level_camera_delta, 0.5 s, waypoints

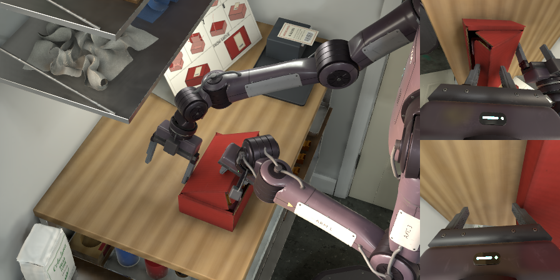R -113 1240 978, -32 92 -22, 87 19 -46, 100. L 55 1178 907, -24 89 39, -84 -39 38, 45. Base. Camera 2135, 0 76 66, 100 0 0

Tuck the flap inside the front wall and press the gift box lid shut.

R500501500500500500501 L497502501503500509499 B500500500
